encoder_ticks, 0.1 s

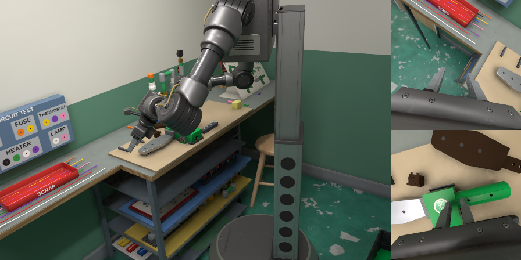R joints 3 6 -19 94 -3 -88 46, 450 -202 89, 16 -7 -98, -40 -92 0, 22. L joints 21 48 -53 114 -32 -63 94, 480 289 186, 57 0 -82, 0 -100 0, 50. Torso joints 945. Base. Camera -134 1411 797, 27 -87 -41, -96 -26 -8
2088,2116,1836,3119,2012,1045,2566,22,2286,2595,1450,3344,1687,1337,3116,50,945,0,0,2048

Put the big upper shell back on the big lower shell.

2090,2116,1853,3115,2007,1048,2554,19,2285,2595,1449,3345,1688,1337,3116,50,945,0,0,2048
